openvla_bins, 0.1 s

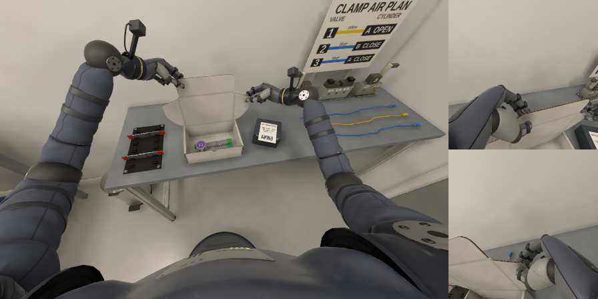R 100 -214 633, -88 30 37, -3 -81 58, 4, tips 16 39 122, 23 58 124, 6 59 124, -10 40 65, -21 39 59. L -153 -236 530, 67 33 66, 17 80 -58, 12, tips 15 -34 124, 24 -60 125, 6 -61 125, -10 -40 66, -22 -40 59. Camera 1434, 0 -58 -81

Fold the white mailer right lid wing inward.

128 128 128 128 128 128 0 129 138 125 127 122 127 127 123 127 128 128 125 128 128 127 129 128 127 128 128 128 12 128 127 128 128 129 128 128 129 128 128 128 128 128 128 129
